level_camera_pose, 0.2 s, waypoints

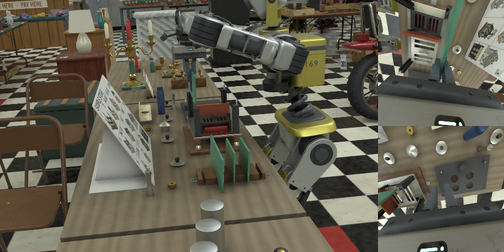R -32 374 1857, 0 100 0, -11 0 99, 17. L -12 357 1608, 0 100 0, -99 0 -11, 8. Base. Camera 596, -2 32 95, 100 6 0
R492594714500600500489500599017 L497589652500600500401500489008 B500500500

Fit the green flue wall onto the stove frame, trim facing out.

R492593714499600500489500599017 L497591652500600500401500489000
